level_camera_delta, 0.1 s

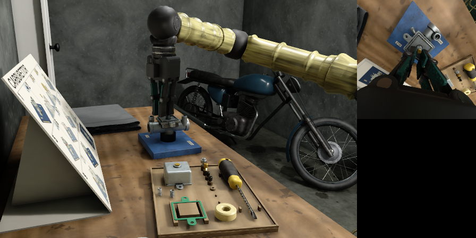R -41 227 864, -1 100 -1, 72 0 -70, 13. Camera 1164, 0 28 96, 100 -1 0

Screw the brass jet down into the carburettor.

R500499499500500500499
